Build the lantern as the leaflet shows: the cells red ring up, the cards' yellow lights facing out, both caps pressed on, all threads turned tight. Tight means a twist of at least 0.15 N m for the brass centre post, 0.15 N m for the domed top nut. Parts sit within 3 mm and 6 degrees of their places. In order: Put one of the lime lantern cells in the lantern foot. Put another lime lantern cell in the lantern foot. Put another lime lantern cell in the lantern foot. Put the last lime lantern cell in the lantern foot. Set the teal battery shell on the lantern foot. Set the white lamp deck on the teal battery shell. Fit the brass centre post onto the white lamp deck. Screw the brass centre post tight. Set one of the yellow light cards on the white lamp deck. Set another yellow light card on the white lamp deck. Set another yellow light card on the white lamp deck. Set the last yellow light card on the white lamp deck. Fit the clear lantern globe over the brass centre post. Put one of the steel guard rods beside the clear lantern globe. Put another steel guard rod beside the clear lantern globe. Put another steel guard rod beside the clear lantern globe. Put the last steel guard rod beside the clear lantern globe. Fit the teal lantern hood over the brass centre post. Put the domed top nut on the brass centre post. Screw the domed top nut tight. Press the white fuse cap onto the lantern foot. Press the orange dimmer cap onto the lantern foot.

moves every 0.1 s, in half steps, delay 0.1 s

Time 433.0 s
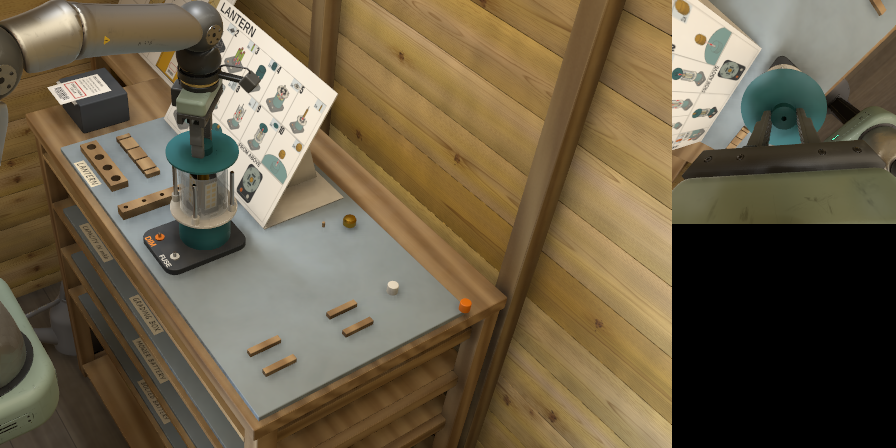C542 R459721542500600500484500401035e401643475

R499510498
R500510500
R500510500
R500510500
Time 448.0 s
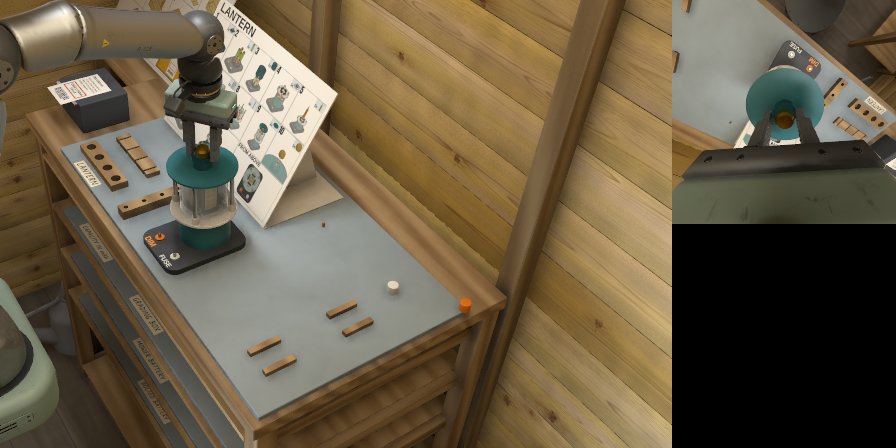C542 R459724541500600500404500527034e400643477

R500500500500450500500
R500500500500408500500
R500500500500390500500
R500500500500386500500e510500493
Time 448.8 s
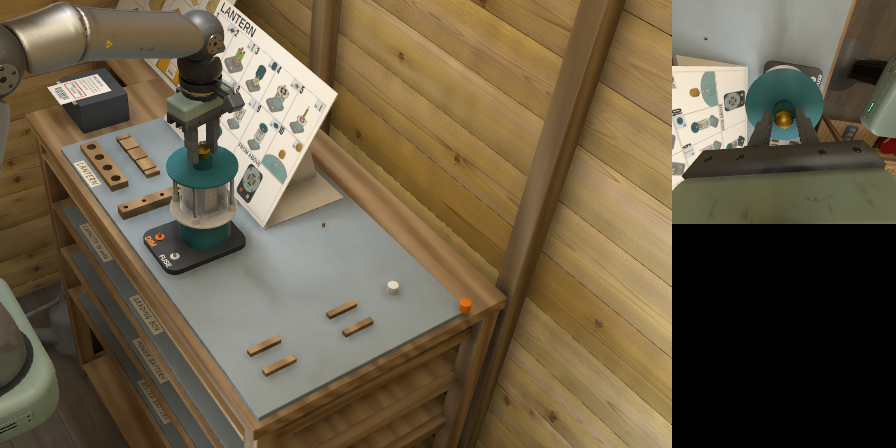C542 R459724541500600500444500417034e402643475

R500500500500386500500
R500500500500386500500
R500500500500386500500
R500500500500386500500e511502490
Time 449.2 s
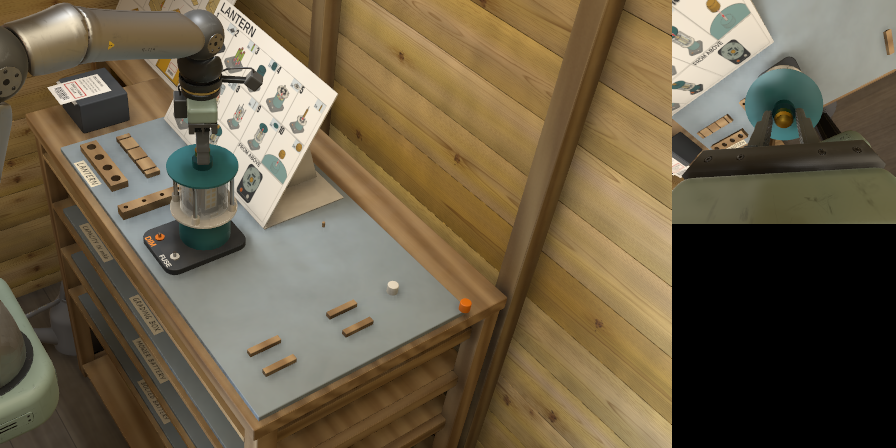C542 R459724541500600500528500404034e403643474

R500500500500388500500
R499500498500388500500
R498500501499386498500
R500500500500386500500
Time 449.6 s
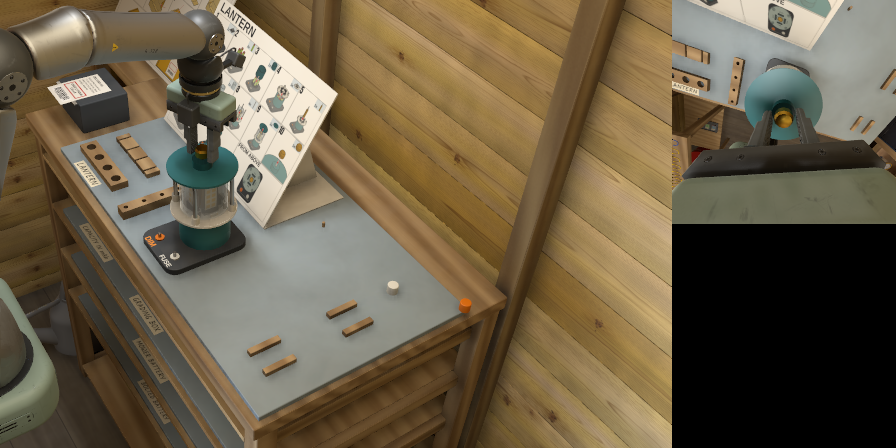C542 R459724541500600500591500459034e405643473

R500500500500386500500
R500500500500386500500e514504488
R500500500500388500500
R502500499500388500500
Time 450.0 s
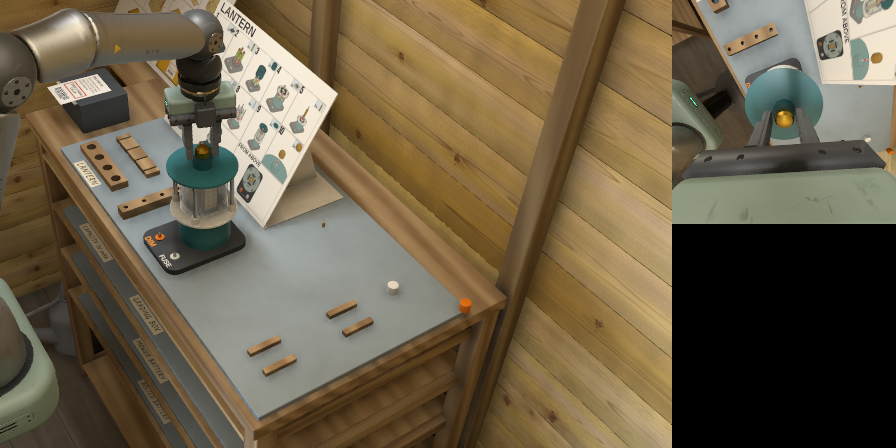C542 R459724541500600500589500545034e407644471

R500500500500386500500
R498500501500386500500e523506484
R500500500500388500500
R500500500500388500500
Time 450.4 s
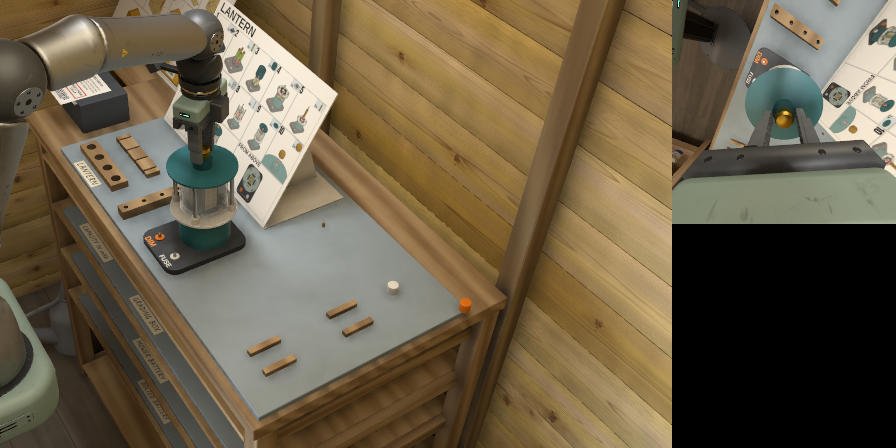C542 R459724541500600500523500597034e411645468

R500502500500386500500
R502500499500394500486
R500500500500436500500
R500500500500478500500
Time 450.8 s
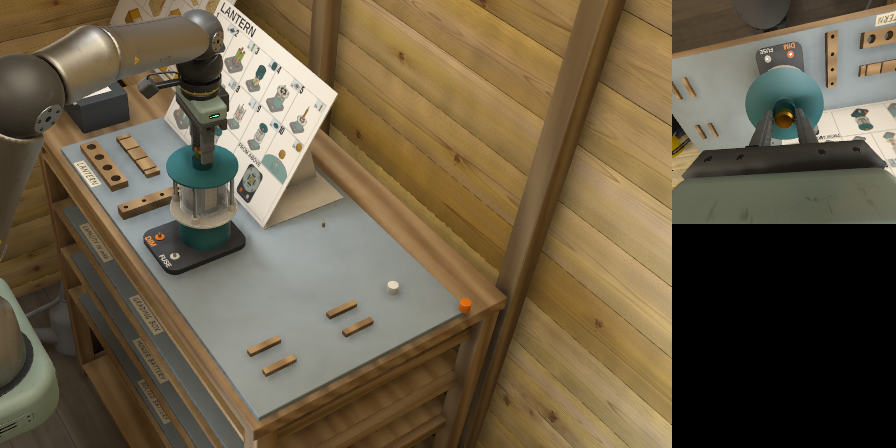C542 R459724541500600500442500581026e417647464

hold
R500500500500510500493
R500500500500550500504
R500500500500592500500
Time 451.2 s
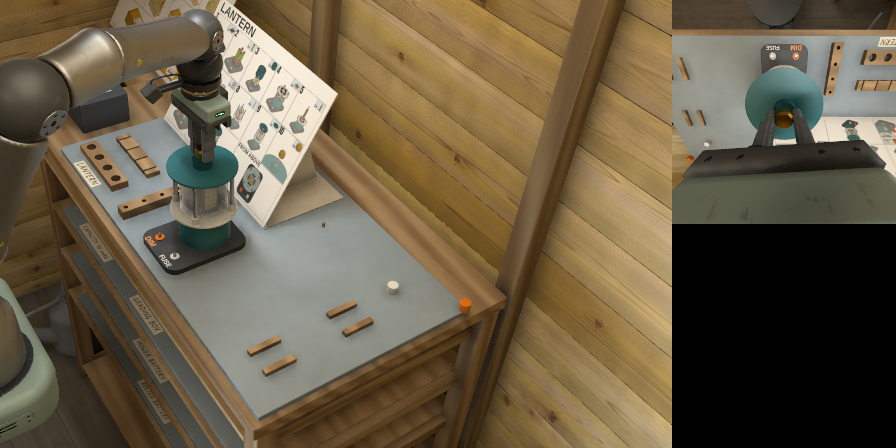C542 R459724541500600500436500577025e417647463

R500500500500610500500
R500500500500612500500
R500500500500612500500
R500500500500614500500
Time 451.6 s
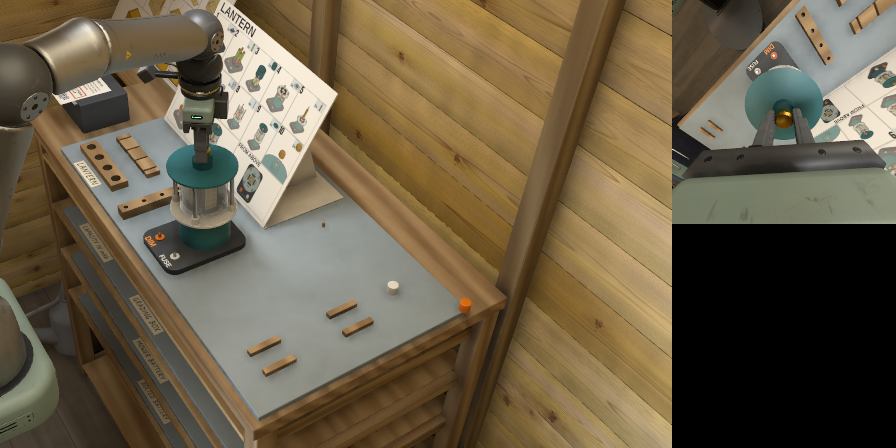C542 R459724541500600500509500600025e411645468

R500500500500614500500
R500500500500614500500e488498506
R499500498500614500500
R499500498500612500500
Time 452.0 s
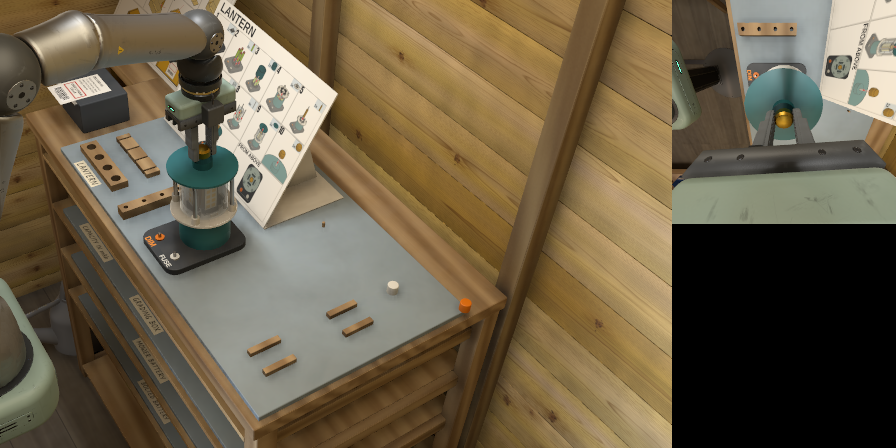C542 R459724542500600500583500556025e407644470

R499500498500614500500
R499500498500614500500
R499500498500612500500
R499500498500614500500
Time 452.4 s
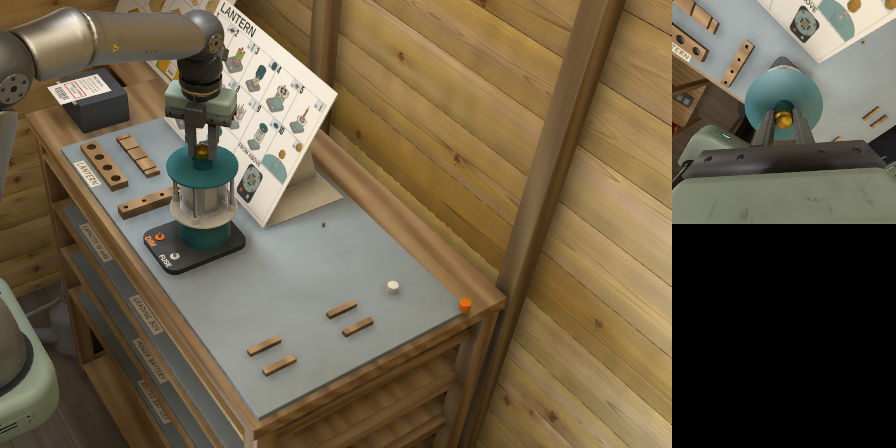C542 R459724542500600500596500473025e405644473

R499500498500614500500
R499500498500612500500
R499500498498614501500
R497500499498614501500
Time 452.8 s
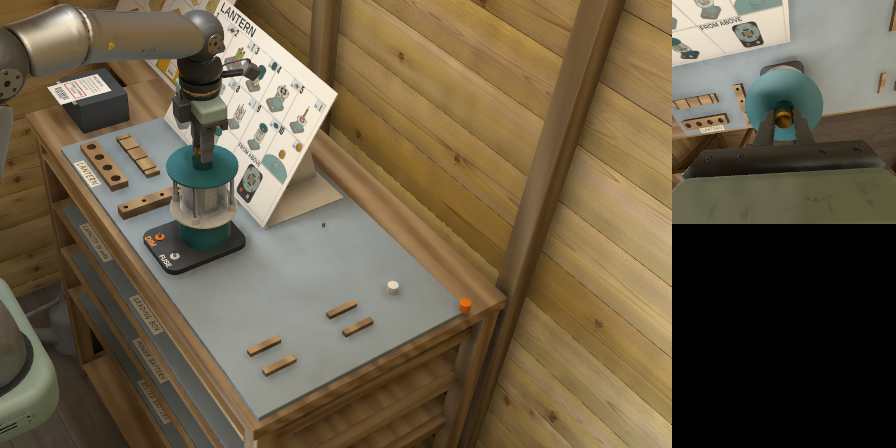C542 R459724542500600500541500409025e403643474

R497500499500614500500
R497500499500614500500
R497500499500612500500e500500500
R497500499500612500500
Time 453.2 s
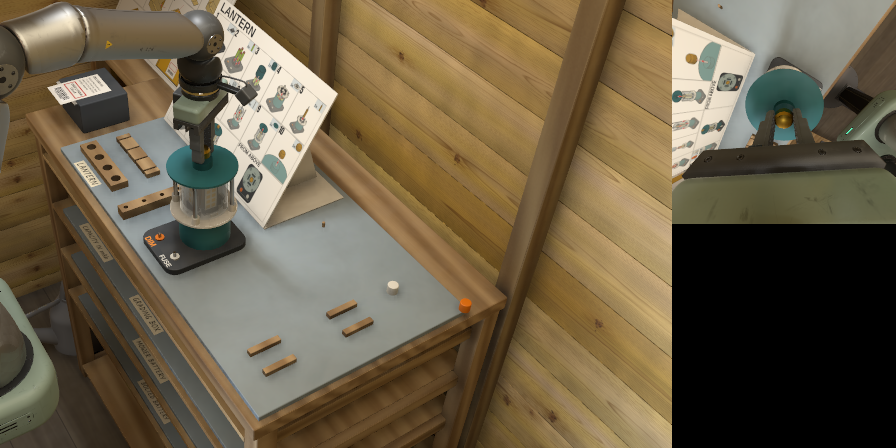C542 R459724541500600500456500410025e401643475

R498500501500614500500
R498500501500614500500
R498500501500614500500
R498500501500606500500
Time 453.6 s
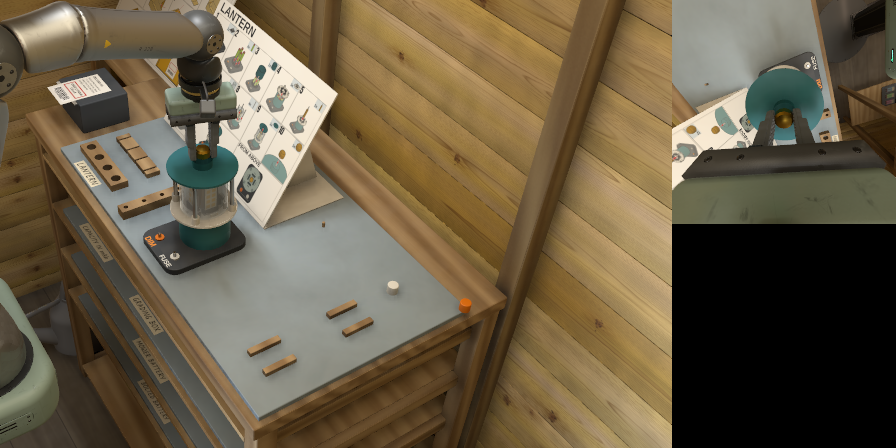C542 R459724541500600500403500476025e401643476

R498500501500564500500
R500500500500522500500
hold
hold
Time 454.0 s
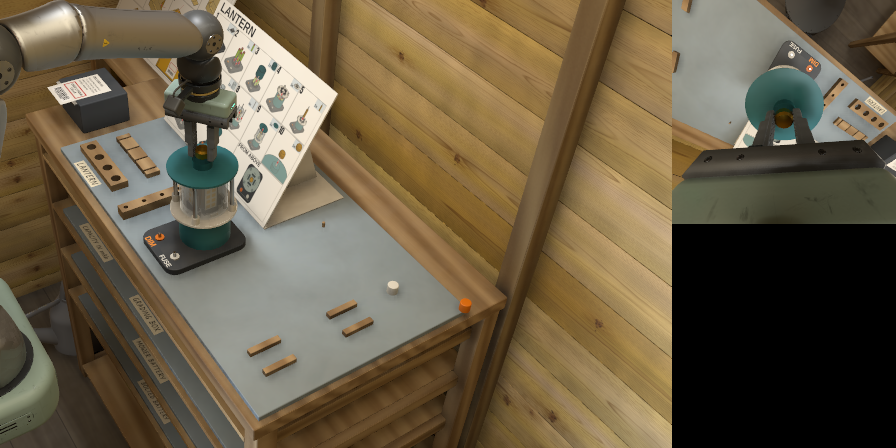C542 R459724541500600500404500527025e400643477

R500500500500498500510
R500500500500498500509
R500500500500500500500
hold
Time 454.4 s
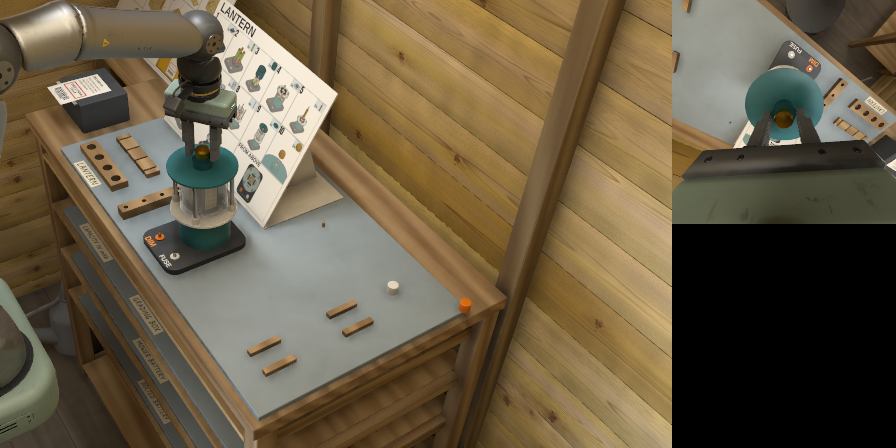C542 R459724541500600500404500527034e400643477

R500500500500492500500
R500500500500452500500
R500500500500412500500
R500500500500394500500
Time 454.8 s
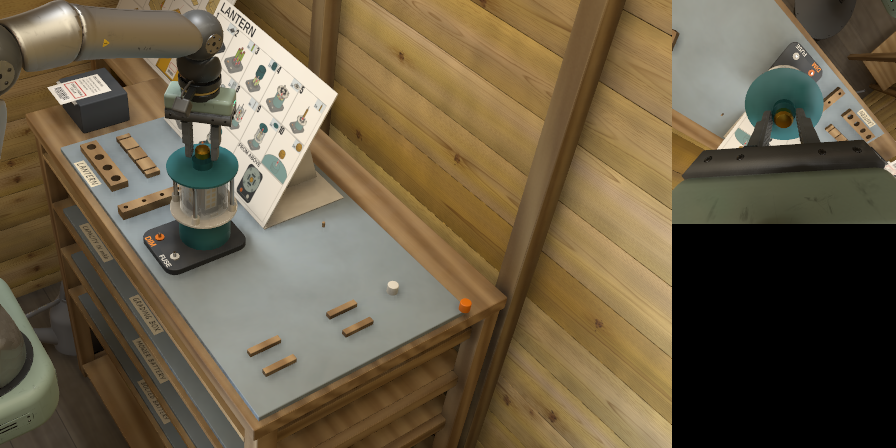C542 R459724541500600500400500502034e400643476

R500500500500390500500
R500500500500390500500
R500500500500390500500
R500500500500390500500e512500492
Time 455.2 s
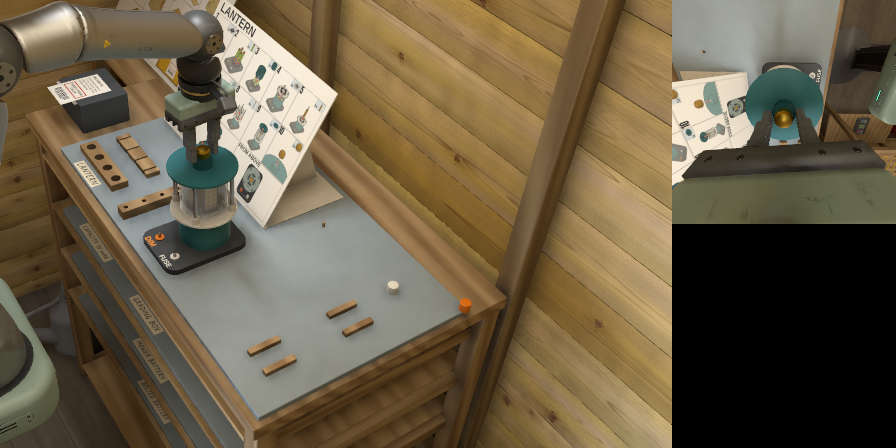C542 R459724541500600500432500426034e401643476

R500500500500390500500
R502500499500390500500
R498500501500390500500
R500500500500390500500
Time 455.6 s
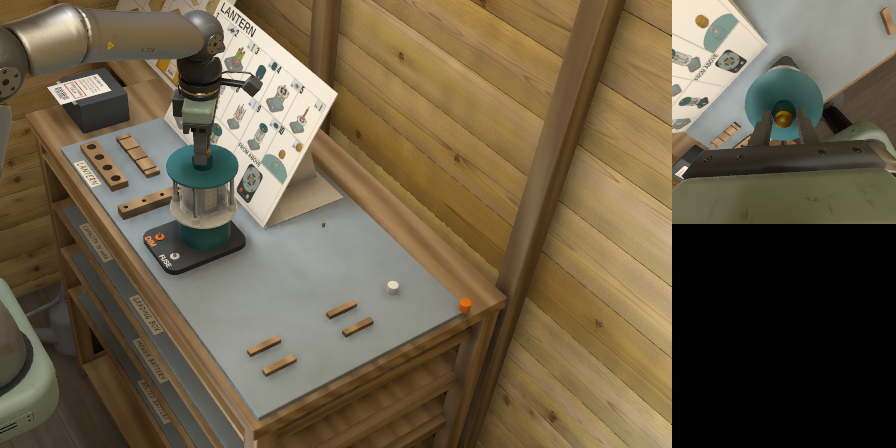C542 R459724542500600500511500401034e402643474

R502500499500390500500
R500500500500390500500
R498500501499390498500
R500500500499390498500
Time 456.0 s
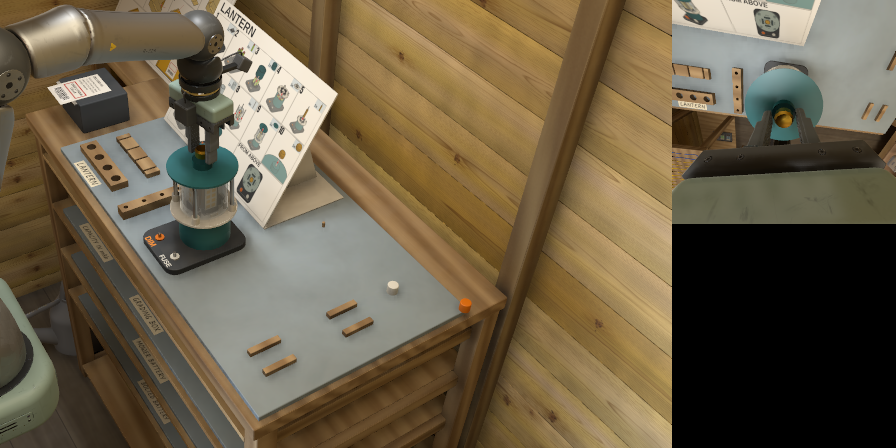C542 R459724541500600500582500443034e404643473

R500500500498390501500e515504490
R500500500498390501500
R500500500500390500500
R500500500500388500500
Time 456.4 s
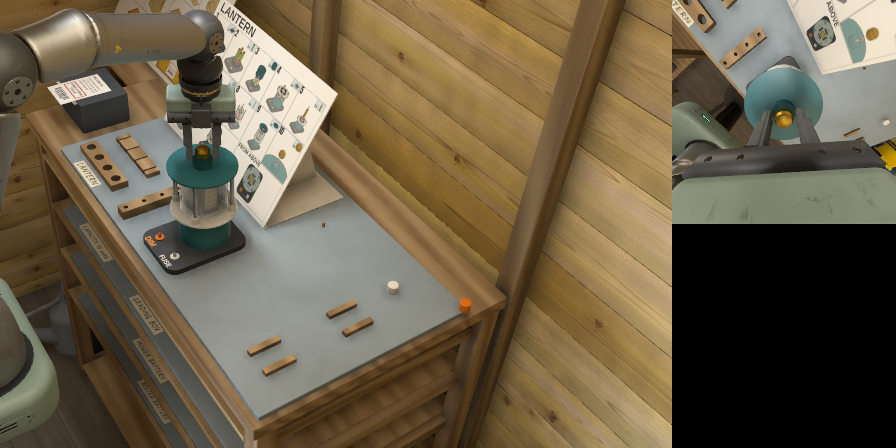C542 R459724541500600500597500524034e406644472

R500500500500390500500
R500500500500390500500e515504486
R500500500500390500500
R502500499500390500500
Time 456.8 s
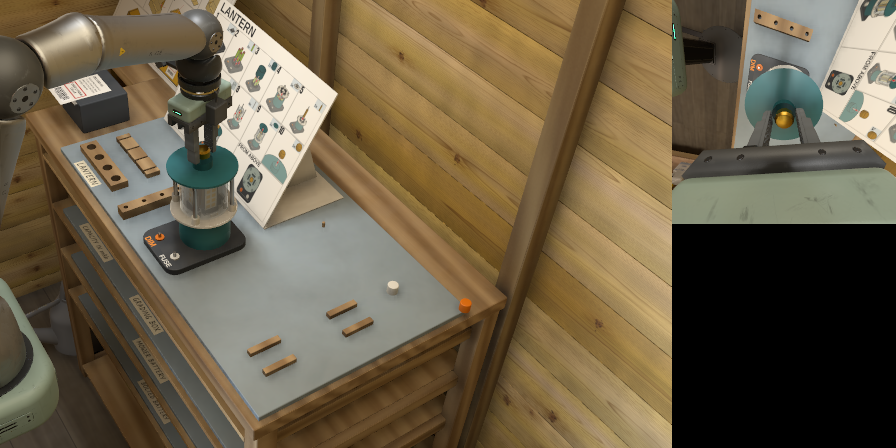C542 R459724541500600500545500589034e409644469

R500500500500390500500
R498500501500390500500
R500502500501398502486e532510479
R500500500500438500500
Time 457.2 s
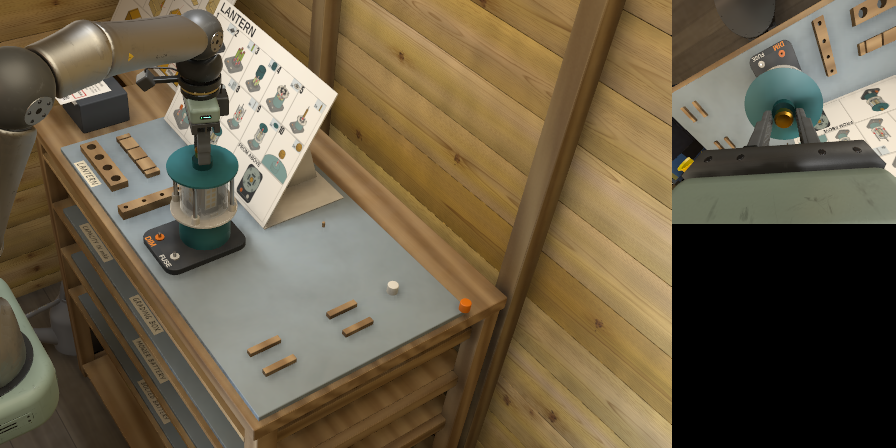C542 R459724542500600500464500593029e413646466

R500500500500480500500
hold
R500500500500508500493
R500500500500548500500
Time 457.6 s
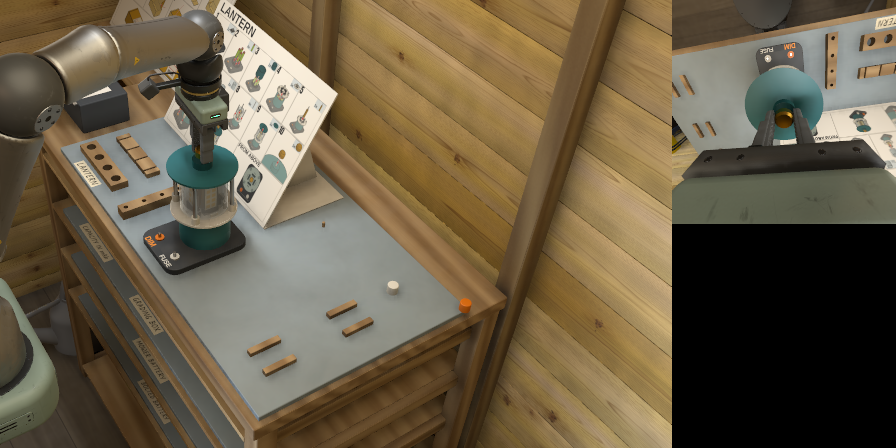C542 R459724541500600500448500585026e416647464

R500500500500592500500
R500500500500610500504
R500500500500614500500
R500500500500614500500
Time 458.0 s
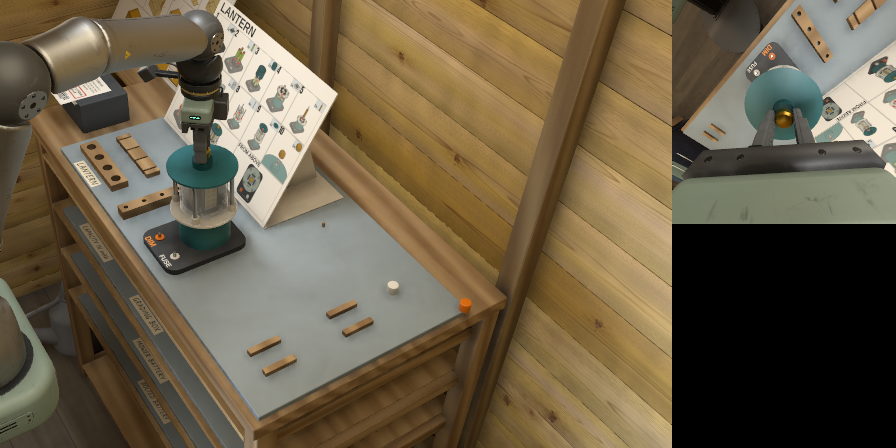C542 R459724542500600500514500599026e411645467

R500500500500612500500
R500500500500612500500
R499500498500614500500
R499500498500614500500
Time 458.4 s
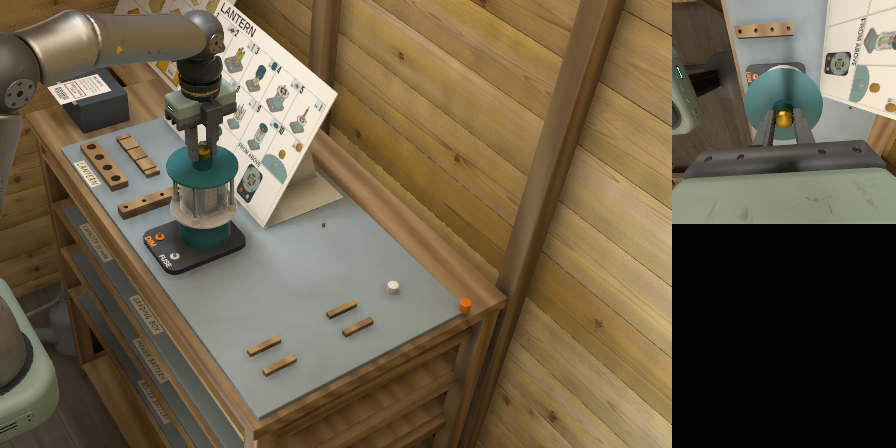C542 R459724542500600500585500552026e407644471

R499500498500614500500
R499500498500612500500
R499500498500612500500e497500504
R499500498500614500500
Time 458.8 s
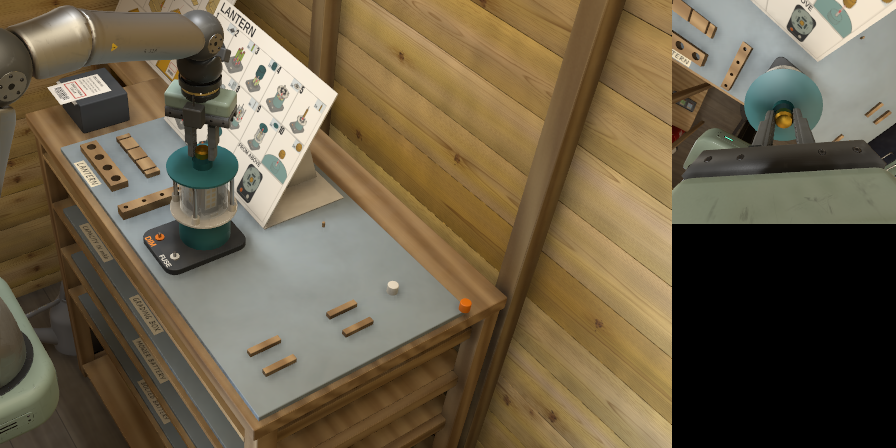C542 R459724542500600500595500468026e404643473

R499500498500614500500
R499500498498612501500
R499500498500614500500
R497500499500614500500
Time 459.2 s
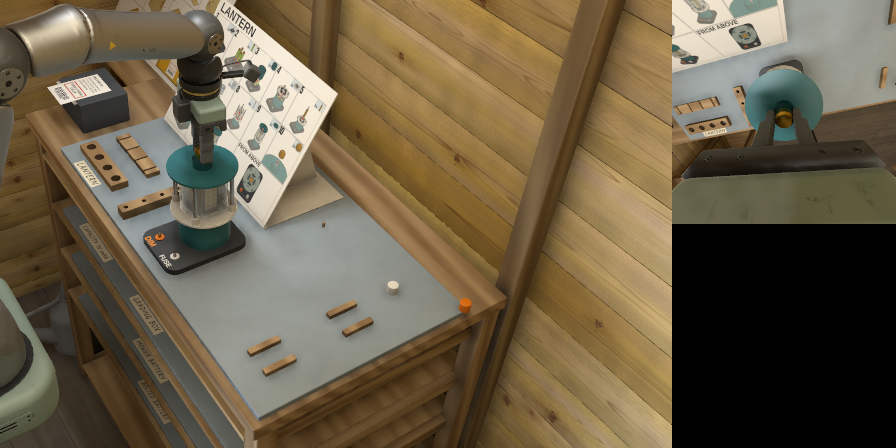C542 R459724542500600500536500407026e403643474

R497500499500614500500
R497500499500612500500
R497500499501612502500
R497500499501614502500
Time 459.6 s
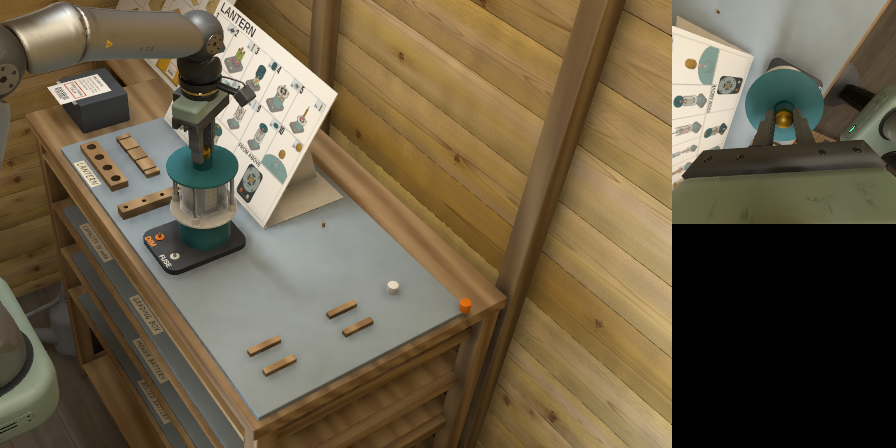C542 R459724541500600500451500413026e402643475

R498500501500614500500
R498500501500612500500
R498500501500612500500
R498500501500614500500
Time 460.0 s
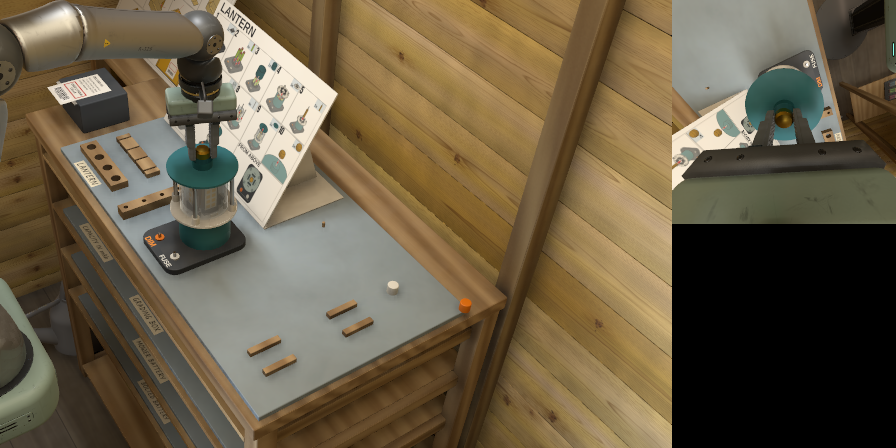C542 R459724541500600500402500481026e400643476

R498500501500606500500
R500500500500566500500
hold
hold
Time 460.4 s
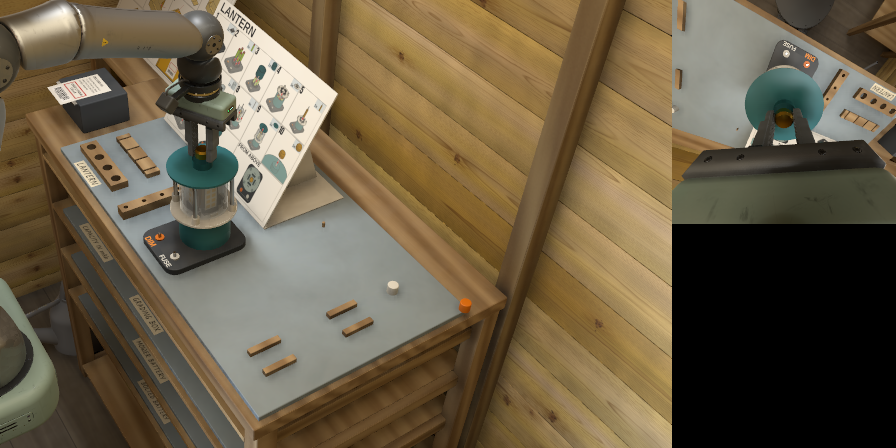C542 R459724541500600500409500542026e399643477

R500500500500500500500
hold
R500500500500500500510
R500500500500500500508
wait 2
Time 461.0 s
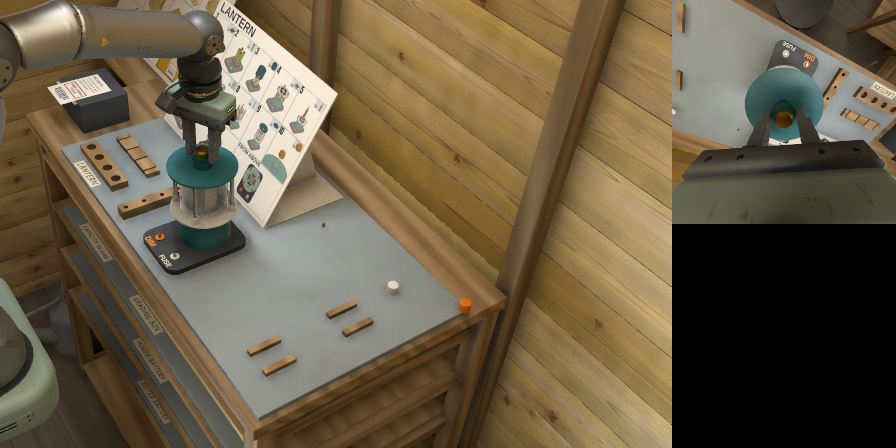C542 R459724541500600500409500542034e399643477

R500500500500492500500
R500500500500450500500e508502494
R500500500500408500500
R500500500500392500500
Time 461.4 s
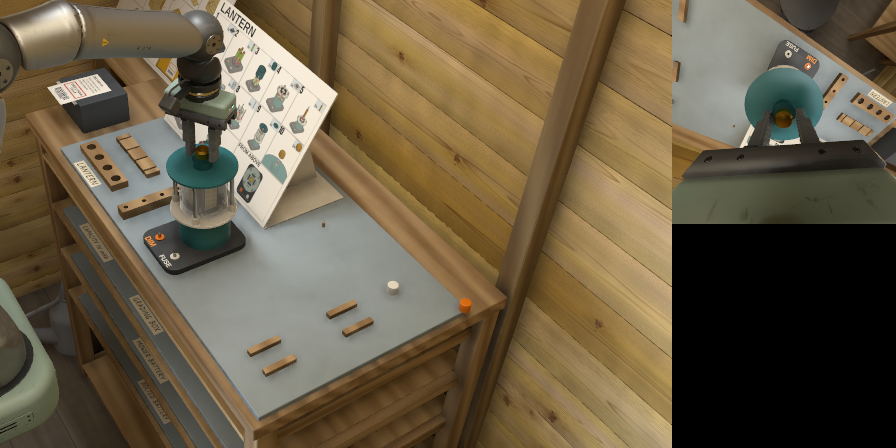C542 R459724542500600500404500526034e400643477

R498500501500388500500
R500500500500386500500
R502500499500386500500
R500500500500388500500
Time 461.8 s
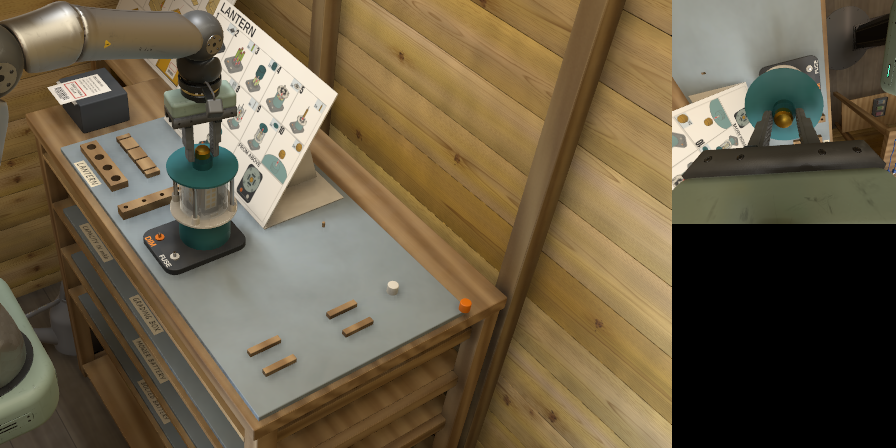C542 R459724541500600500417500444034e401643476

R500500500500388500500
R500500500500386500500
R500500500500386500500
R500500500500388500500e512502492
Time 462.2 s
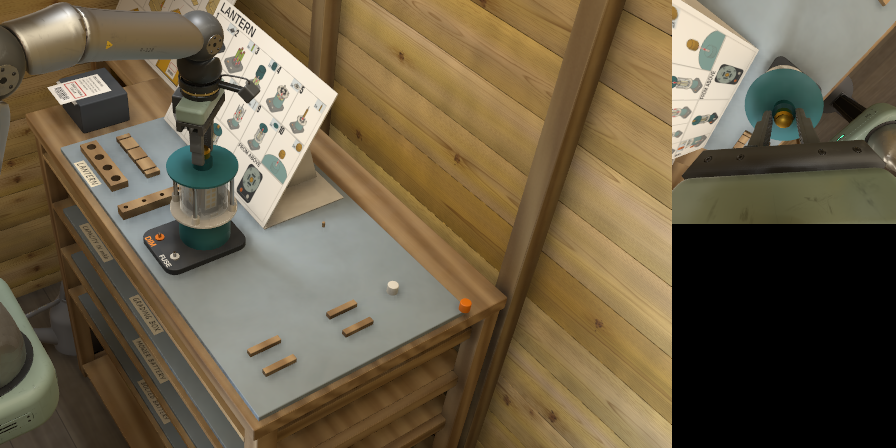C542 R459724541500600500489500401034e402643475

R500500500500388500500
R502500499500386500500
R498500501500386500500
R500500500500388500500
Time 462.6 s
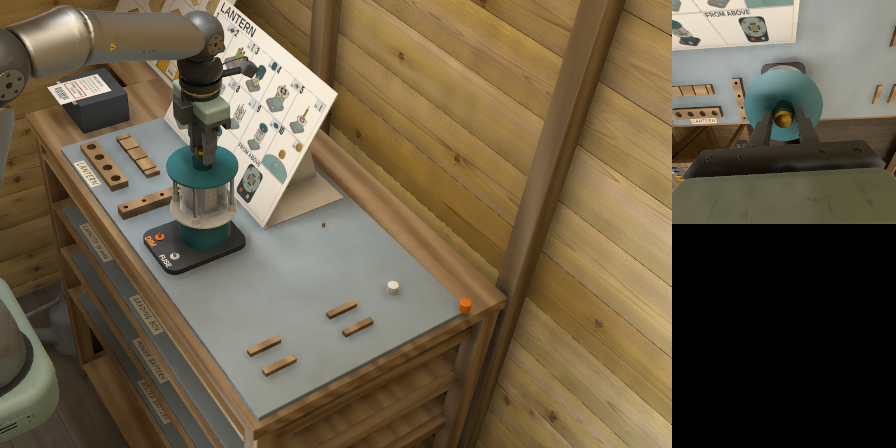C542 R459724541500600500569500428034e404643473

R499500498499388498500
R500500500499386498500
R498500501500386500500e515502490
R500500500500388500500
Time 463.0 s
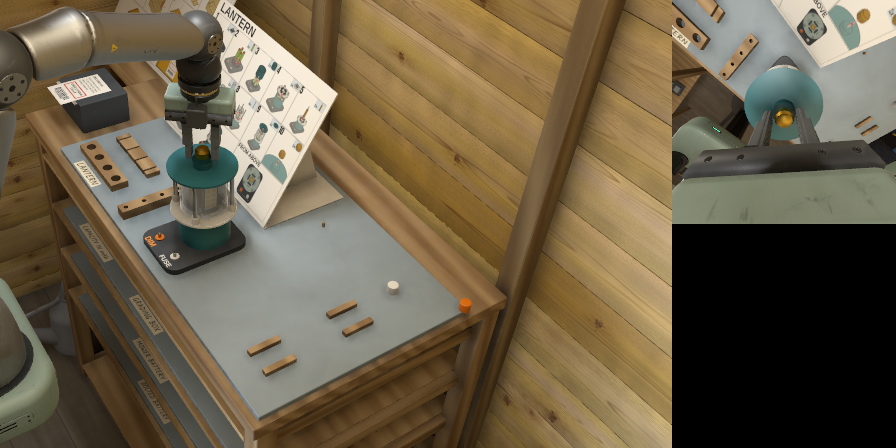C542 R459724541500600500600500507034e405644472

R502500499500388500500
R498500501500386500500
R500500500500386500500
R500500500500388500500e523508484
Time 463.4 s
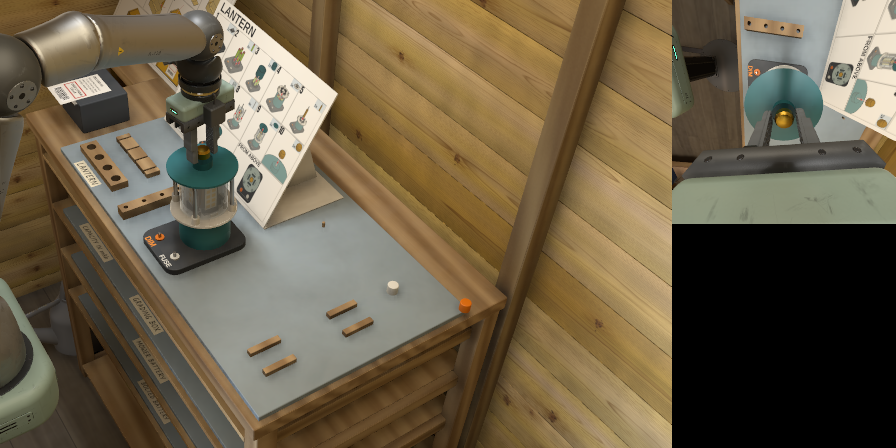C542 R459724542500600500559500581034e408644470

R500500500500388500500
R502500499500386500500
R500500500500394500486
R500502500500436500500
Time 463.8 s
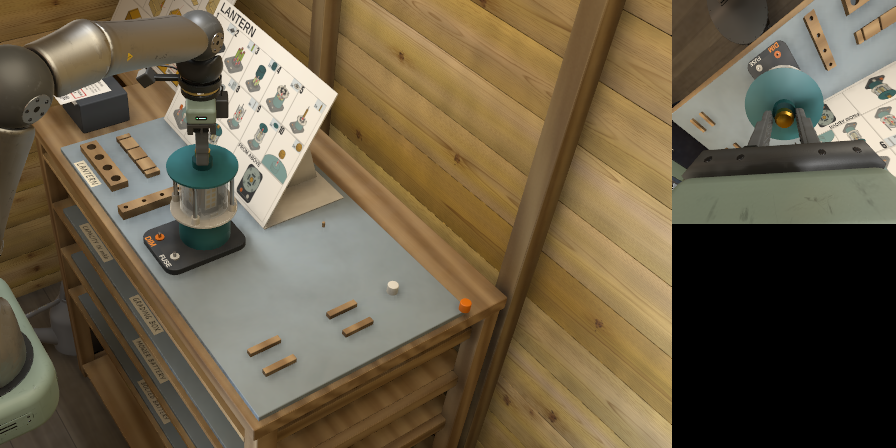C542 R459724541500600500475500597034e413646466

hold
R500502500500498500500
R500502500500508500493
R500502500500548500504
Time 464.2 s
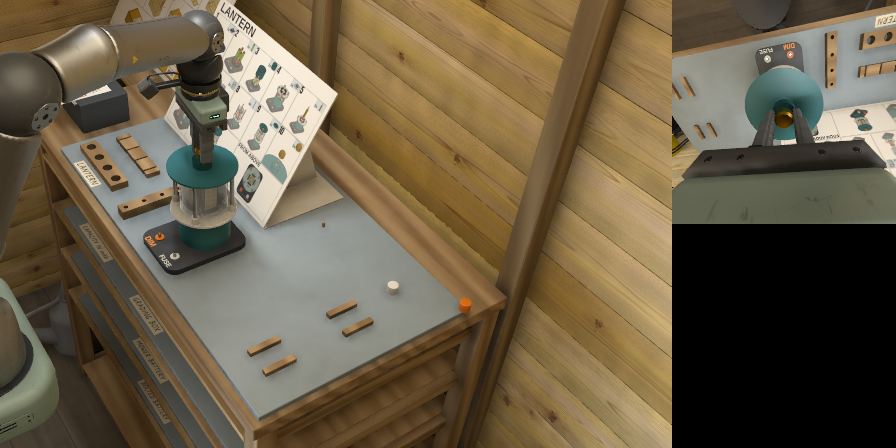C542 R459724541500600500449500586025e415647465

R500502500500592500500
R500502500500610500500
R500502500500614500500
R500502500500614500500
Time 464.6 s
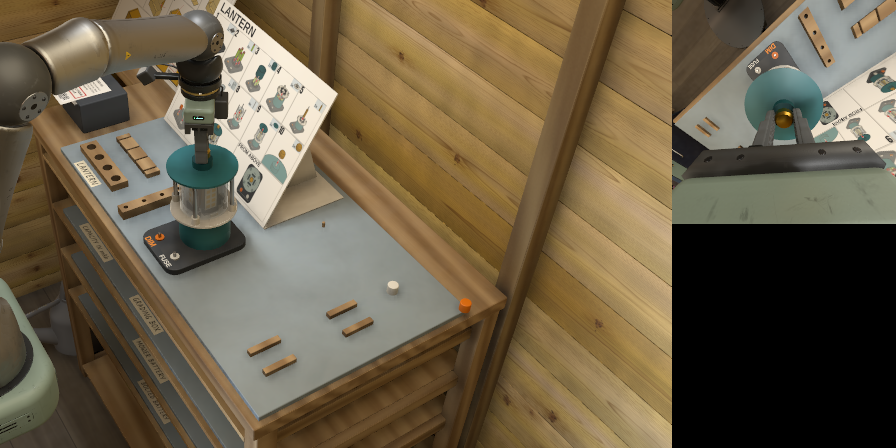C542 R459724542500600500505500600025e411645468

R500502500500614500500
R500502500500614500500
R499502498500614500500
R499502498500614500500
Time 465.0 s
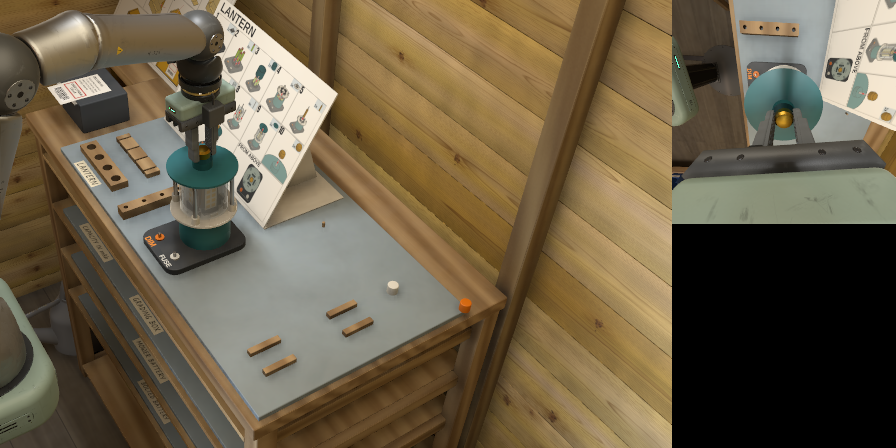C542 R459724542500600500580500560025e407644471

R499502498500614500500
R499502498500614500500e497498504
R499502498500612500500
R499502498500612500500
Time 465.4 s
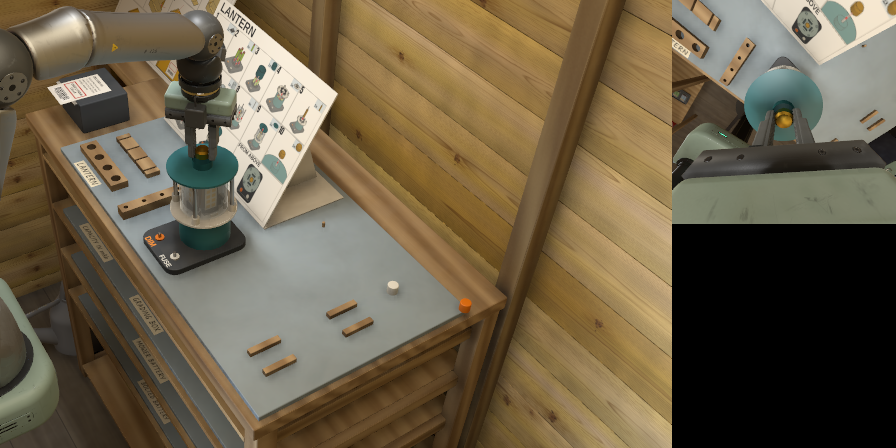C542 R459724542500600500597500476025e405643472

R499502498498614501500
R499502498500614500500
R499502498500614500500
R497502499500614500500
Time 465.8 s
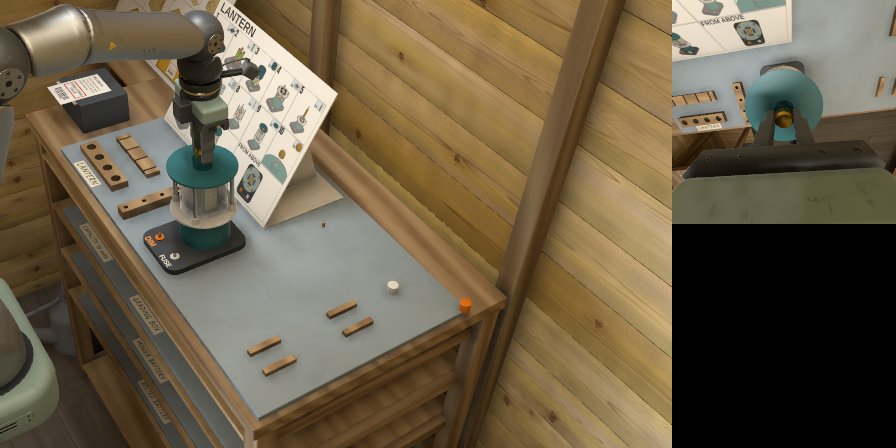C542 R459724542500600500544500410025e403643474

R497502499501614502500
R497502499501612502500
R497502499500612500500
R497502499500614500500
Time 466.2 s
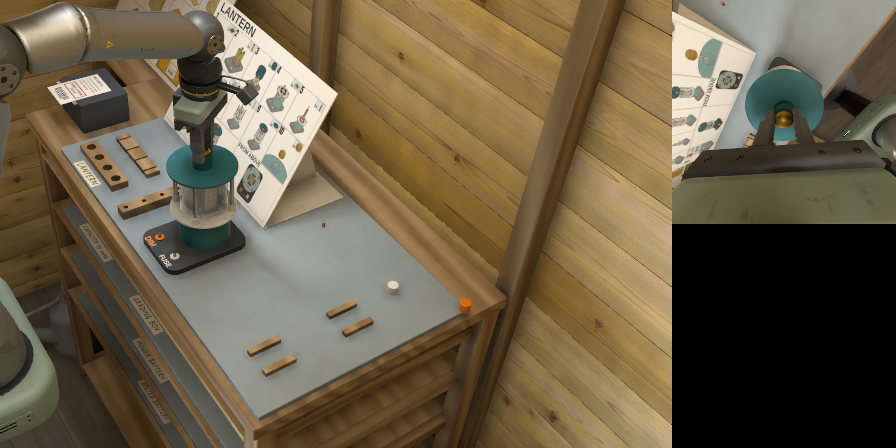C542 R459724541500600500459500409025e402643475

R498502501500614500500
R498502501500612500500
R498502501500612500500
R498502501500614500500
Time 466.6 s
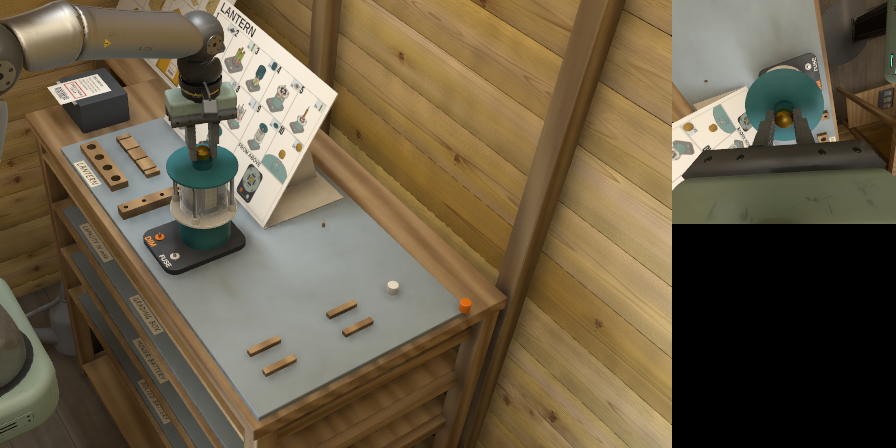C542 R459725541500600500404500472025e400643477

R498502501500606500500
R500502500500564500500
R500502500500522500500
hold
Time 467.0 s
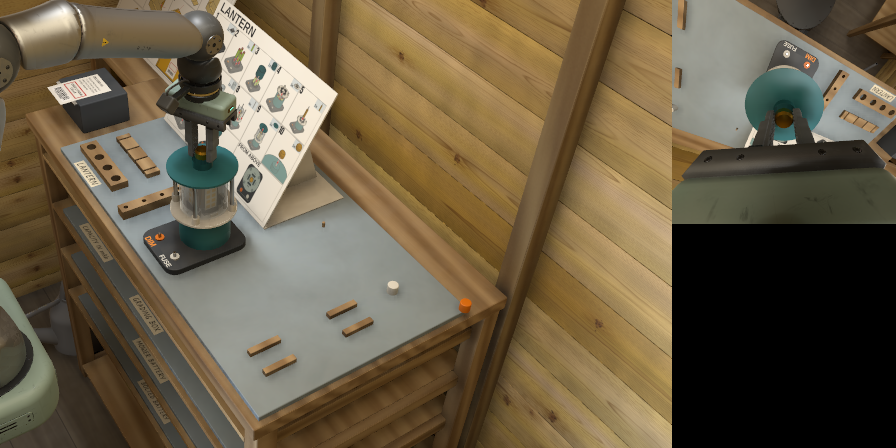C542 R459725541500600500409500542025e399643477

hold
R500502500500498500510
R500502500500498500508
hold
